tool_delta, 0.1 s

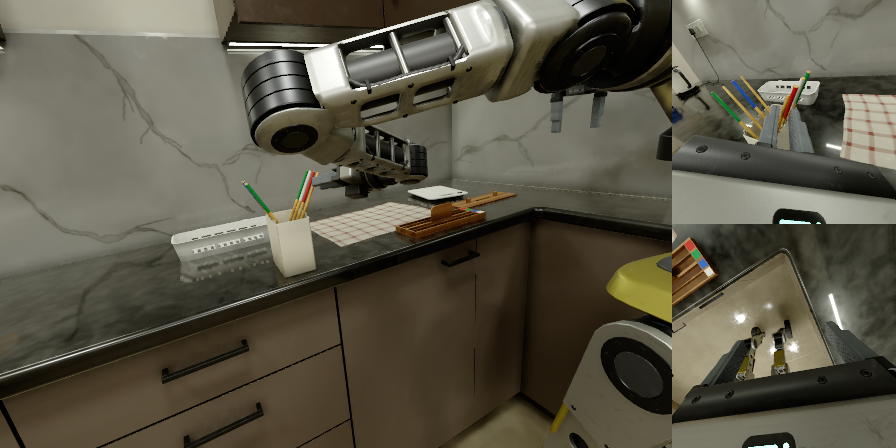R 613 42 828, 0 100 0, 98 0 21, 110. L -43 96 678, -81 16 57, 57 43 70, 15. Camera 1139, -3 27 96, 99 11 0

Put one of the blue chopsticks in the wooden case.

R500500500 L500500511500501500500
